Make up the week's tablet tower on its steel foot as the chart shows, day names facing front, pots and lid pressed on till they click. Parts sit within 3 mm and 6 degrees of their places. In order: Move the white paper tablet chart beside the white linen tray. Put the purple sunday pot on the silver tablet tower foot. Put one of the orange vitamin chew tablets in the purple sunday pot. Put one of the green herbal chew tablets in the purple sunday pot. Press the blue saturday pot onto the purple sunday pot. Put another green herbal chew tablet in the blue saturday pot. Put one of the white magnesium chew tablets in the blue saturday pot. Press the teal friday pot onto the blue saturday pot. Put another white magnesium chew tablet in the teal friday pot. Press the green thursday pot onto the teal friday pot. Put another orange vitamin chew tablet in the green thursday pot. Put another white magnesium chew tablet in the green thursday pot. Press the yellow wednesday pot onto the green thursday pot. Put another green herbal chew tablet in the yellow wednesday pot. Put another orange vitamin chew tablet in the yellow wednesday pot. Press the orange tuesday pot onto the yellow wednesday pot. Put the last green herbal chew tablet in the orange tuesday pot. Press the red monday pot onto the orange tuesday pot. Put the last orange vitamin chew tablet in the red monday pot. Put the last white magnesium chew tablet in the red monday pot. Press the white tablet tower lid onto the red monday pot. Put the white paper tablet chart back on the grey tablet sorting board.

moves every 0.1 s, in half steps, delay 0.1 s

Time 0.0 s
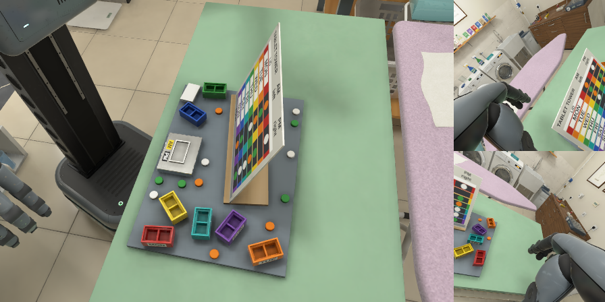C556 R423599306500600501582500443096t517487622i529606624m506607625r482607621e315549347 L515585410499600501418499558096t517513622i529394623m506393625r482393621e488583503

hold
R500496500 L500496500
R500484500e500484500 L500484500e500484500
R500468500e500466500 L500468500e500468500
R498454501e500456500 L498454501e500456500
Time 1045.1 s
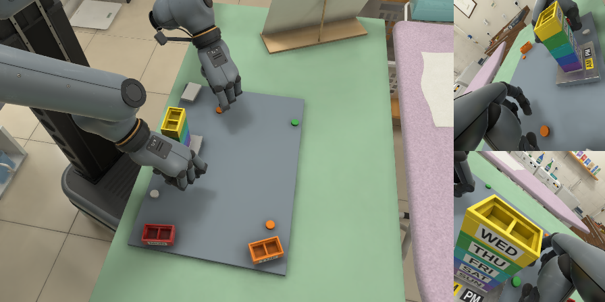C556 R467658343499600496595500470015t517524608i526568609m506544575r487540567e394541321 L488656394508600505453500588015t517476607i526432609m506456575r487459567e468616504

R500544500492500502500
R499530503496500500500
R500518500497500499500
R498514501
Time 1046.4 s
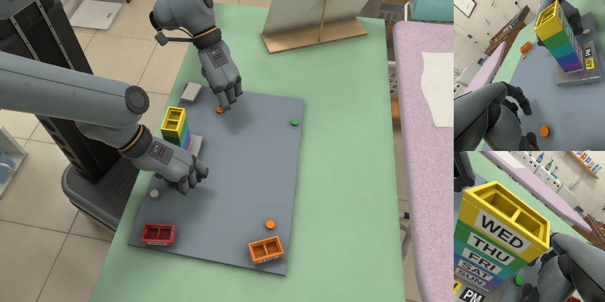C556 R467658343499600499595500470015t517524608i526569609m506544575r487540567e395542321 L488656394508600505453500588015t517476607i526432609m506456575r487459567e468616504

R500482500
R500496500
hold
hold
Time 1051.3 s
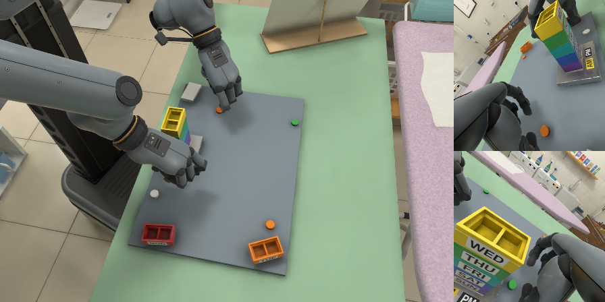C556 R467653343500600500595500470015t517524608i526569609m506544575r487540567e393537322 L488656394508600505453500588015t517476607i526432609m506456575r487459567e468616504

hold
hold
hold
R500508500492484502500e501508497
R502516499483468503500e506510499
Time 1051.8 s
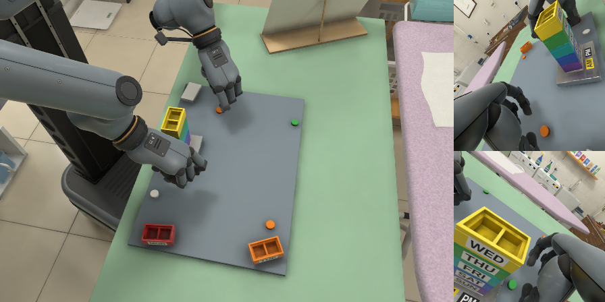C556 R467653343500600499596500472015t517524608i526569609m506544575r487540567e393537322 L488656394508600505453500588015t517476607i526432609m506456575r487459567e468616504

R502518499487462501500e503512498
R501514497493466500500e498512497
R500508496497480499500e495508496
Re499504498
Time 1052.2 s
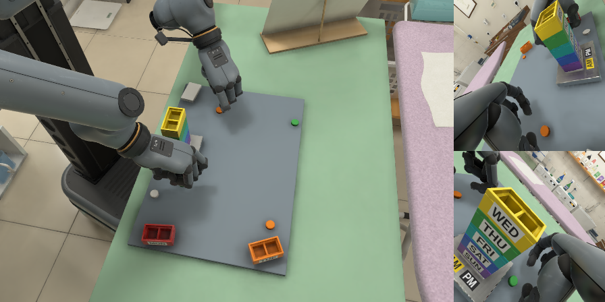C556 R467656342500600490600500497015t517524608i526569609m506544575r487540567e393539321 L488656394508600505453500588015t517476607i526432609m506456575r487459567e468616504

R500500500500500500500
hold
R501504502
R500520504
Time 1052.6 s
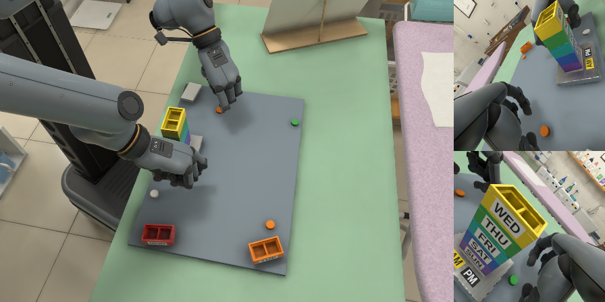C556 R467657342500600490600500498015t517524608i526569609m506544575r487540567e393540321 L488656394508600505453500588015t517476607i526432609m506456575r487459567e468616504

R500538507
R500542504
R499538503
R501528502500500500500
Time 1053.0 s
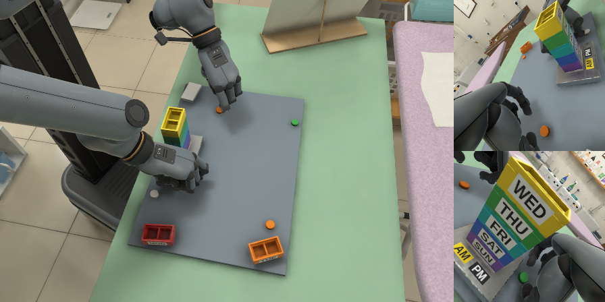C556 R468664343500600491600500498015t517524608i526569609m506544575r487540567e395546320 L488656394508600505453500588015t517476607i526432609m506456575r487459567e468616504

R498518501
R498510501
hold
hold
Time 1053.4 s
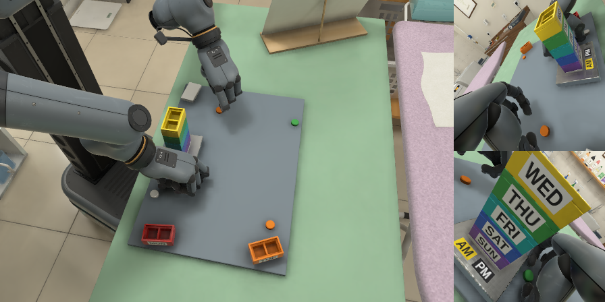C556 R468667343500600491600500498014t517525607i526568608m506544575r487540567e395549320 L488656394508600505453500588015t517476607i526432609m506456575r487459567e468615504

R498506501t500502501i500498501
R498504501t500505501i500496501
Rt500505500
Ri499495500
Ri499495500
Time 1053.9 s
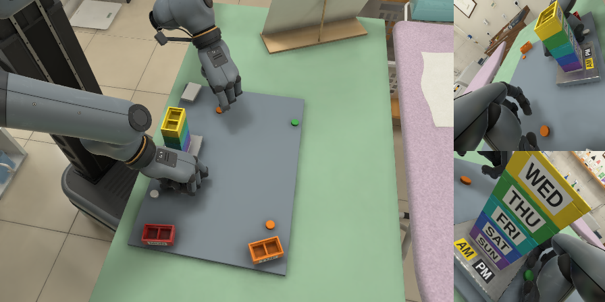C556 R468667343500600491600500498008t517529607i526564609m506544575r487540567e395549320 L488656394508600505453500588015t517476607i526432609m506456575r487459567e468616504

Rt500501500
Rt500500501
Rt500499500m500500499r500500499
Rt500500499i500499499m500500497r500500497
Rt501502499i500497499
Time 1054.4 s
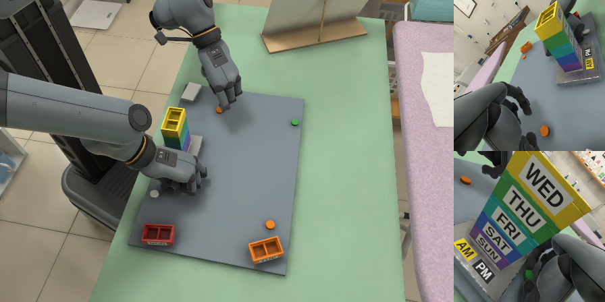C556 R468667344500600491600500498006t517530607i525560608m506544574r487540566e395549320 L488656394508600505453500588015t517476607i526432609m506456575r487459567e468616504

R497494499501500502500m500500497r500500497
R499484498504500502500m500500497r500500497
R503472501504500502500t500503500m500500497
R501460502504502502500m500500497r500501498
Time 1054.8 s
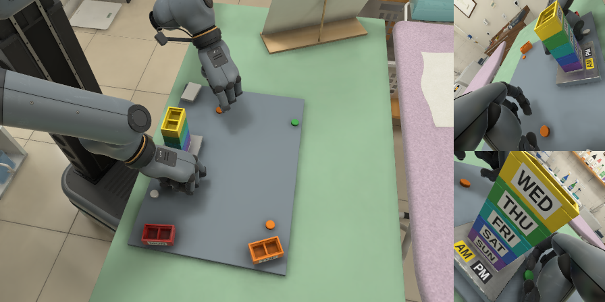C556 R467665343499600492600501498005t518530607i525559608m506544570r487540562e395547320 L488656394508600505453500588015t517476607i526432609m506456575r487459567e468616504

R499438503504510502500
R499416503504520502500
R499402503504526502500e462440506
R499398505505528501500e451450503
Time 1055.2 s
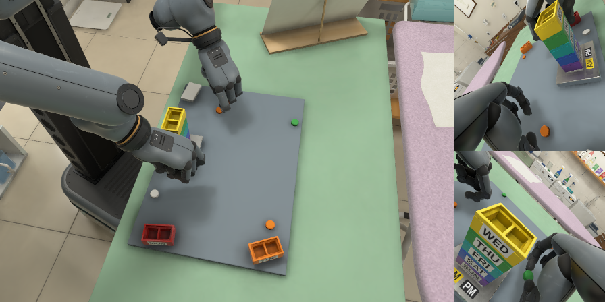C556 R468650344497600495599502488005t517530607i525559609m506544568r487541561e393536322 L488656394508600505453500588015t517476607i526432609m506456575r487459567e468616504

R496396509505530501500e453452507
R496398514504530502500
R494414522501526502500
R495438531501520502500
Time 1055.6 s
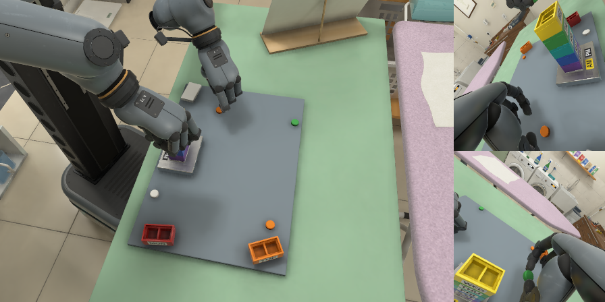C556 R467628346496600499594503466005t517530607i525559609m506544567r487541561e383526323 L488656394508600505453500588015t517476607i526432609m506456575r487459567e468616504

R494482536501518502500
R492522537501518502500
R494540529500512500500
R497538518
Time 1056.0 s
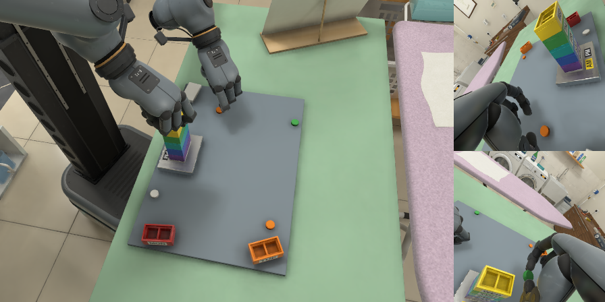C556 R465626354495600500589504454005t517530607i525559609m506544567r487541561e385523325 L488656394508600505453500588015t517476607i526432609m506456575r487459567e468616504

R498524508500502500500
hold
hold
hold
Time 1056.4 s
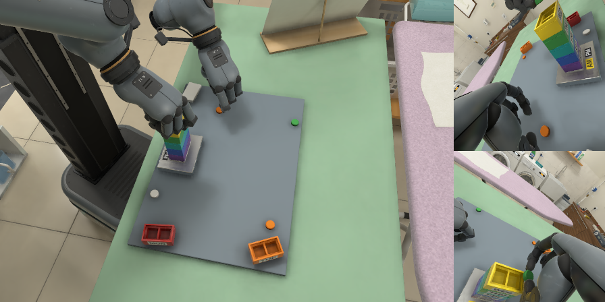C556 R465630355496600500588504453005t517530607i525559609m506544567r487541561e389525326 L488656394508600505453500588015t517476607i526432609m506456575r487459567e468616504

R497504511 L498520501
R498508520 L496540500
R498510520 L496544500
R498510513 L498538501
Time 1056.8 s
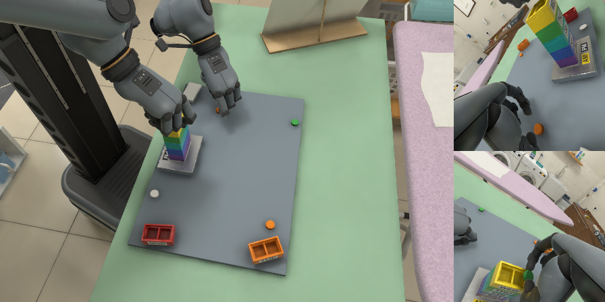C556 R464631358495600500588504453005t517530607i525559609m506544567r487541561e391525326 L488661394508600505453500588015t517476607i526432609m506456575r487459567e467617504

R499510505 L498528501
R500508500 L498518501
L500510500
Lt500500501
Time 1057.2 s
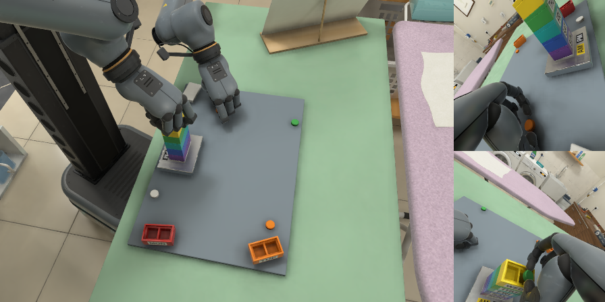C556 R464633359496600500588504453005t517530607i525559609m506544567r487541561e393526326 L488666394509600504453500588015t517476607i526432608m506456575r487459567e465618504

L498504501
L498504501500498500500
Li500499502
R500500500 L498504501500500500500
hold
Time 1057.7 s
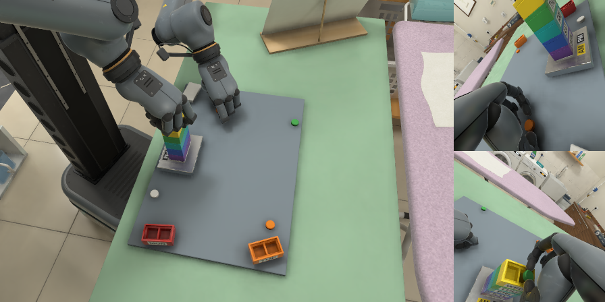C556 R464633359496600499588504453005t517530607i525559609m506544567r487541561e393526326 L488666394509600504452501588014t517475607i526432608m506456575r487459567e464619504

hold
R503500501
hold
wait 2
Rt500502500 Lt500495500i499505500
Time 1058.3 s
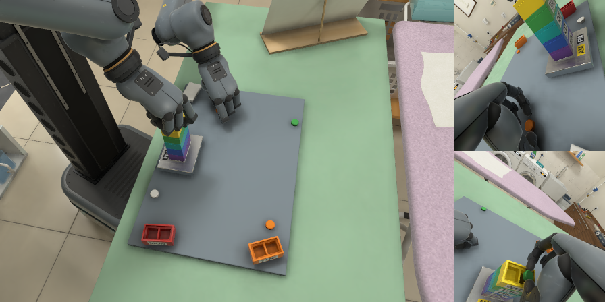C556 R465633359496600499588504453005t517530607i525559609m506544567r487541561e393526326 L488666394509600504452501588014t517475608i526432609m506456575r487459567e464618504

Rt501500500i500499500 L498504501
Rt500499500i500501500
Rt500498500i500502500 Li499505500
Rt500497500i500503500 L501502502t500499500
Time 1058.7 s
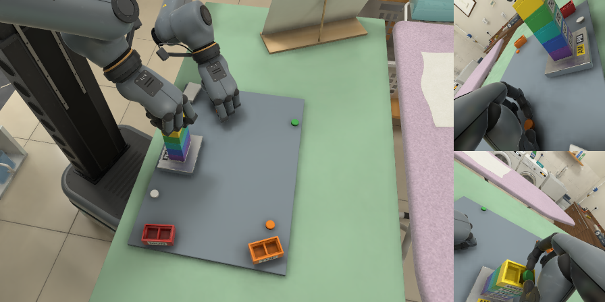C556 R465633359496600500588504453006t517529608i525560609m506544567r487541561e393526326 L487666394509600504452501588007t517471607i525438608m506456575r487459567e464619504

Rt500497500i500503500 Lt500498500i499504500
Rt500496500i501506500m500500503r500499503 Lt500501500i500501500
Rm500500505r500499504 Lt501499499i500501499m500500498r500500498
R500492500m500500505r500499504 Lm500500497r500500497
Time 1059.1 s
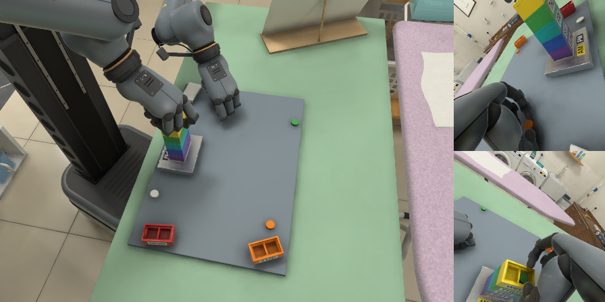C556 R464633359496600500588504453013t517525608i526565609m506544569r487540562e393526326 L487666394509600504452501588005t517470607i525441609m506456575r487459567e464618504

R501482497i500502500m500500504r500500503 Lt501497499i500503499m500500497r500500497
R505474492501502497500r500500502 L500494500501500502500t500498500m500500497r500500497
R513470483501504497500 L500486500500500504500t500498500m500500497r500500497
R531474461501514497500m500500501r500500501e496490505 L499476498t500497499i500503499m500500497r500500497
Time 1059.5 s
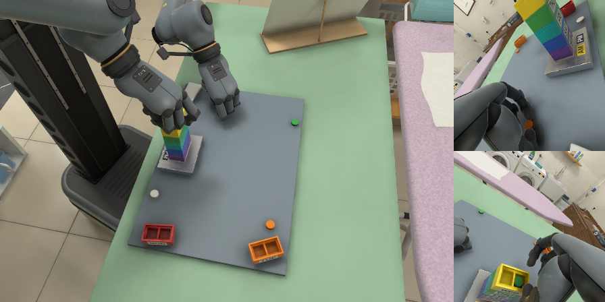C556 R465629358497600500588503452015t517524608i526568609m506544574r487540566e391525326 L487666394508600504452500588005t517470607i525441608m506456571r487459563e465618504

R548484439501526497500 L499464494499500503500
R560504428499532498500 L495442487500502504500e523486489
R564522423499534498500 L488424479500502504500i500503499m500500499r500499499e532482479
R563534421501536497500 L479412468500504504500
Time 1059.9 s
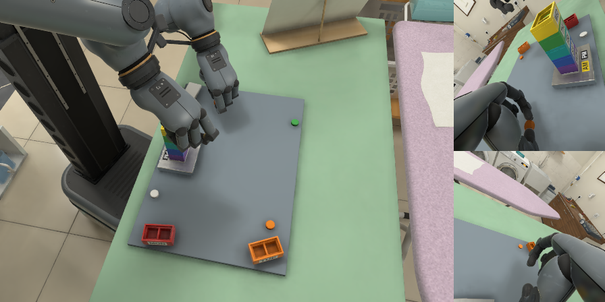C556 R476628344498600500577502436015t517524608i526568609m506544575r487540567e393525327 L486655393505600504453499588005t517470607i525441609m506456568r487459560e468617503

R561540422501536497500 L473406458500504504500
R558544424499536498500 L466406450500504504500
R559546426499536498500 L459412443500506504500
R560550428499536498500 L457422435
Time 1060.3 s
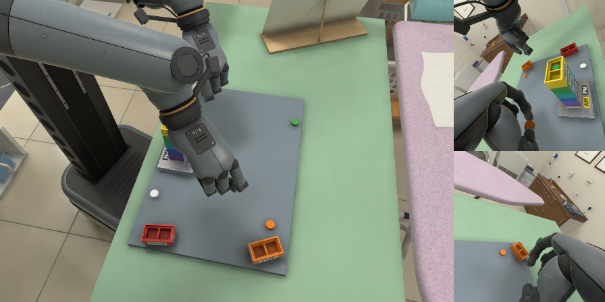C556 R489636328499600501556501417015t517524608i526568609m506544575r487540567e404534328 L480636383502600504456498590005t517470607i525441609m506456567r487458560e474614492

R558552429499536498500 L455436431501504502500
R553552429499536498500 L455464436501504502500
R550548436499532498500 L460494444500504500500
R538540450497522499500 L474520464
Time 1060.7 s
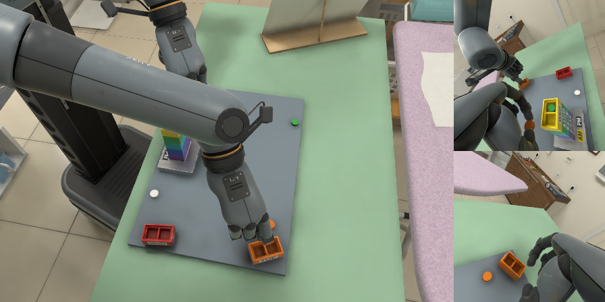C556 R502647312499600501533502405015t517524608i526568609m506544575r487540567e416549333 L470625369501600505459496591005t517470607i525441609m506456567r487458560e477611473

R526528469496510498500 L488532484
R512514486498504497500 L496524498
hold
hold
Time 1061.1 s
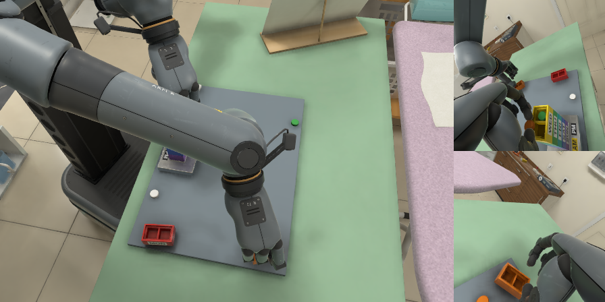C556 R507652306500600500525501403015t517524608i526568609m506544575r487540567e422561338 L468630366501600504459497591005t517470607i525441609m506456567r487458560e475612469

hold
hold
Rt500498504i500504506m500500504
Rt500488512i501515514m500505522
Rt500476515i502529515m500528542
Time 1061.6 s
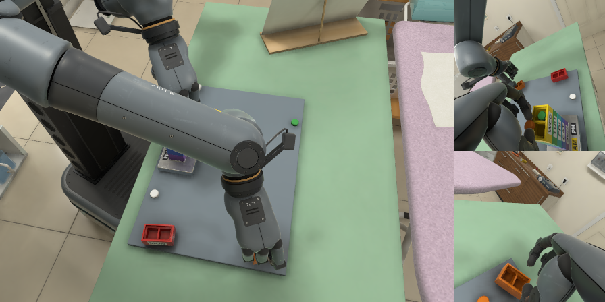C556 R507652307500600500525500403016t517524609i526570611m506543576r487540567e422561338 L468630366501600504459497591005t517470607i525441609m506456567r487458560e475612469

Rt500470509i502528507m500552542
Rt500477502i502520499m500555524
Ri501509498m500533506
Rt500494499m500516500
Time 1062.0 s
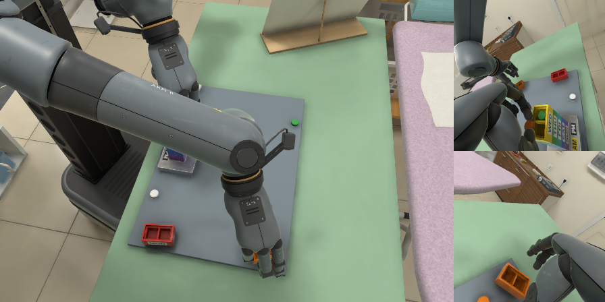C556 R507652307500600500525500403086t517493623i529602624m506591625r487540567e422561338 L468630366501600504459497591005t517470607i525441609m506456567r487458560e475612469

hold
Rm500504500
R503500501t500511502i499490502m500493500 L499502498
R506504503t500517502i499485502m500488500 L495504499t501497500i500504498
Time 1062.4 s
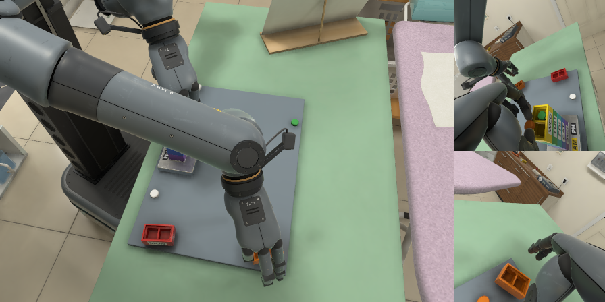C556 R507652307500600500525500403096t516487622i529606623m506607625r487540567e422561338 L468630366501600504459497591005t517470607i525441609m506456567r487458560e475612469

R510506506498498501500t500516501i499486501m500488500 L493508500
R513506506t500511500i499489500m500488500 L494510501
R510510506t500510500i499490500m500488500 L496512500
R504520502t500508500i499490500m500488500 L497510499
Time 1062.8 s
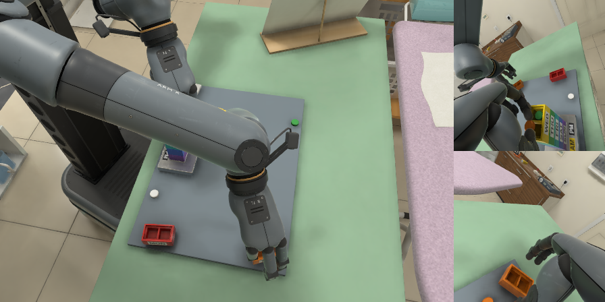C556 R509653307500600499526500403068t517506624i527589625m506592625r487540567e424563340 L467631365501600504459497591005t517470608i525441609m506456567r487458560e475613469

R500524500i500501500m500501500 L500506500
R500524500t500507500i500501500m500501500r500500497 L500502500
R500520500t500501500i500497500m500496500r500501500
R500516500i500497500m500496500r500501500
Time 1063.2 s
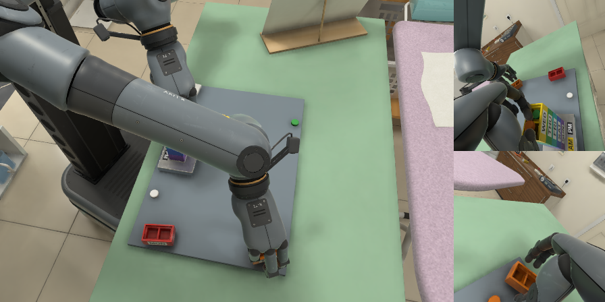C556 R509658308500600500526500403054t517514624i527584625m506586625r487540566e425567342 L467633365501600504459497591005t517470608i525441609m506456567r487458560e474613470

R500508500i500500499m500499500r500500502
R500504500t500500499i500500499m500499500
Rt500505499i500497499m500497499r500500499
Rt500501500i500499500m500499500r500499500
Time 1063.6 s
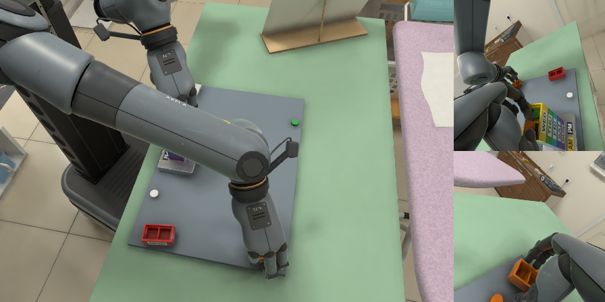C556 R509660308500600499526500403051t517514624i527582624m506582625r487540567e425569343 L467633365501600504459497591005t517470608i525441609m506456567r487458560e474613470

Rt500498501i500499501m500499500r500499500 L500500500
Rt500503500i500496500m500495500r500500501 Lt500498500i500502499
Rt500504500m500495500 Lt500499500i500501500
R502500499t500505500i500495500m500495500 Lt500501500i500499500
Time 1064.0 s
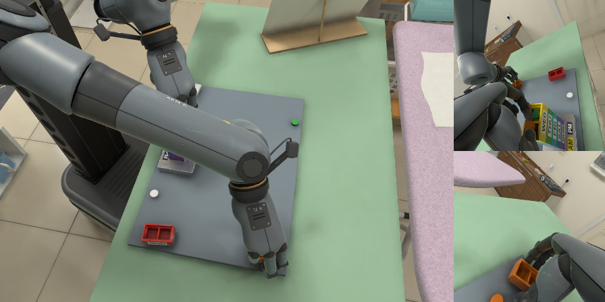C556 R509660308500600499526500403044t517517624i526578624m506578625r487540567e425569343 L467633365501600504459497591005t517470608i525441609m506456567r487458560e474613470

Rt500504500i500496500m500495500 Lt500502500i500498500
R500500500t500504500i500496500m500495500 Lt500503500i500497500
Rt500504500i500496500m500495500 Lt500503500i500497500
Rt500504500i500496500m500495500 Lt500505500i501493500m500500503r500501503
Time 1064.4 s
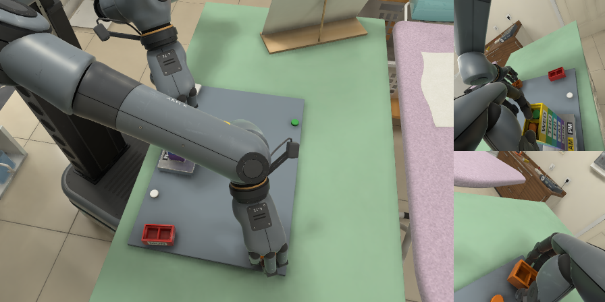C556 R510661308500600499526500403033t517522624i526573624m506572625r487540567e425569343 L467633365501600504459497591009t517473608i525439609m506456567r487458560e474613470

Rt500499500i500496500m500499500 Lt500503500m500500505r500501505
Rt500502499i501500500m500499499 Lm500500506r500501505
Rt501506499i500499500m500498499r500500498 Li500498500r500500504
Rr500500497 Lr500500502
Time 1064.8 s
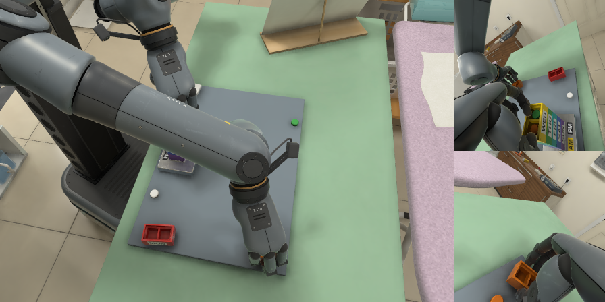C556 R510660308500600499526500403032t517522623i526571625m506570624r487540567e425569343 L467633365501600504459497591015t517476608i526433609m506457573r487460565e474613470

Rr500500497 Lt500499500m500500501
Rt500505499i500498499m500497499r500500497
R500496500t500512497i500494498m500493498r500500497 L500496500
R498490501t502525493i499487497m500487496 L500488500499500498500
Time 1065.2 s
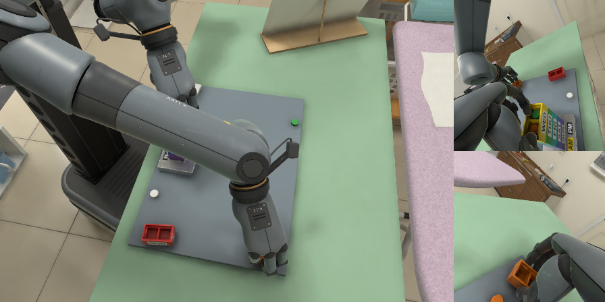C556 R509660308500600499526500403030t517524623i526571624m506570624r487540563e425569343 L467633365501600504459497591015t517475608i526432609m506457574r487460566e474613470

R497480502t504537486i499481495m500481493r500500497 L504478502
R496472505 L513470506500500496500
R492460514500508500500t505537485i499481494m500481492r500500497 L534472510
R480448526500524500500r500501498 L564484518501498497500
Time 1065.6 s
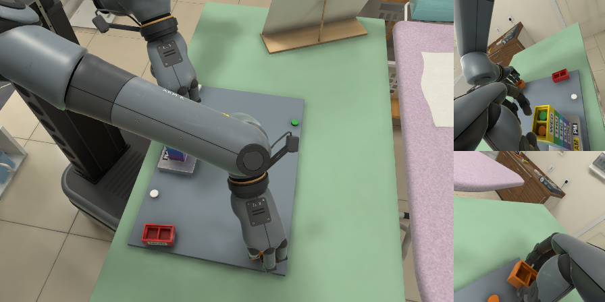C556 R509656308500600499525499403027t516525623i526569624m506569624r487540560e425565341 L469628366504600504459498591015t517475608i526432609m506457574r487460566e475612469

R473440537500540500500r500501498 L587500525500498496500e521482539
R466442545501554502500 L599520530500498496500
R461450553503560501500 L599534530500496496500
R458456555503562501500r500501499 L595542528
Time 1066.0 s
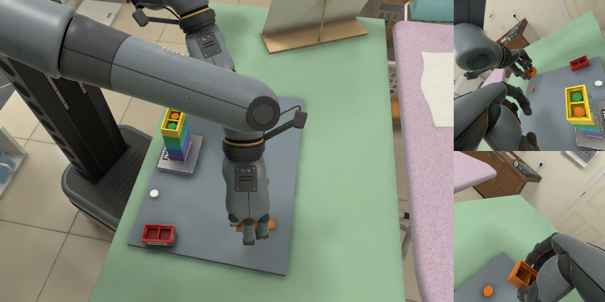C556 R502644316501600499493499400027t516525623i526569624m506569624r487541557e424555340 L488630371506600504457499591015t517475608i526432609m506457574r487460566e479609477

R455458554501562502500 L591546525501498497500
R453462558502562503500 L591550525501496497500
R453464558502562503500 L591552525
R452466561501562502500e501484506 L590552526499496498500
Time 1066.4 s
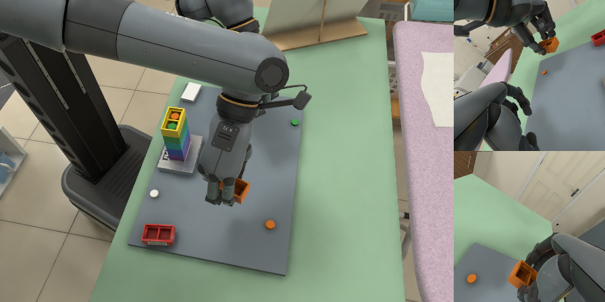C556 R493635328500600499450500414027t516525623i526569624m506569624r486542557e425550342 L508640377507600505455499589015t517475608i526432609m506457574r487460566e480608484

R452468561503562501500e499482503 L589554524
R450472562503562501500e494492494 L586556524499496498500
R451474559501562502500e491500489 L575550521
R449476560502562503500e486500485 L553538515
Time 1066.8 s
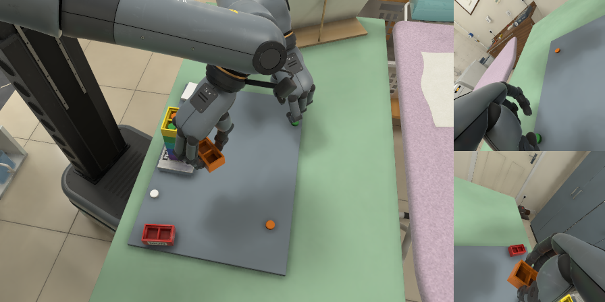C556 R482628341501600499417500445027t516525623i526569624m506569624r486542557e424546342 L528652382508600505453500588015t517475608i526432609m506457574r487460566e481607486

R450476562503562501500e484496481 L532522507
R449478563503562501500 L513508502
R447480564503562501500
R447484564503562501500
